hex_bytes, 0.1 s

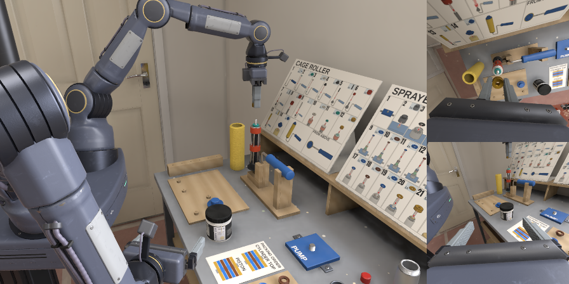R -99 470 560, 24 26 94, 97 0 -25, 110. L 132 325 1055, 1 100 0, 3 0 -100, 24. Base. Camera 1424, -1 40 92, 100 3 0

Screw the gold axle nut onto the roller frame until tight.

8008008008008008000008007FF89A8127E67FFD9C800800800
